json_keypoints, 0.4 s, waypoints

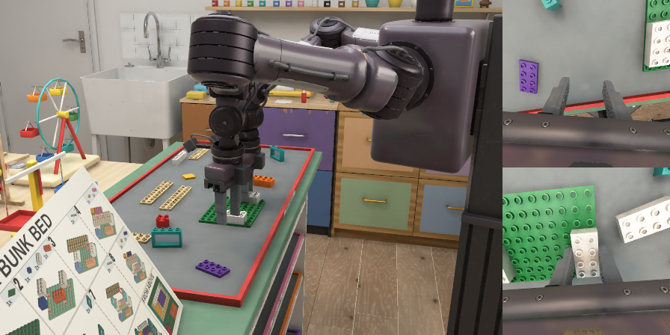R 475 14 32, 1 0 -100, 28 -96 0, 30. L 381 241 83, 0 0 -100, 3 -100 0, 44. Base. Camera -187 1098 530, 49 -81 -32, -86 -51 0
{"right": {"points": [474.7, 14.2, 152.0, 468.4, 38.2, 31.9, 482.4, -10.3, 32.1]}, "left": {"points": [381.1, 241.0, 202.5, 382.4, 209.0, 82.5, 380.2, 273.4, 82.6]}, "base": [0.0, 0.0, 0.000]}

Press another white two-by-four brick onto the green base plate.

{"right": {"points": [475.5, 14.6, 151.5, 466.8, 45.7, 31.4, 485.0, -17.1, 31.6]}, "left": {"points": [381.2, 241.0, 203.1, 382.6, 209.0, 83.1, 380.4, 273.4, 83.2]}, "base": [0.1, 0.0, 0.000]}
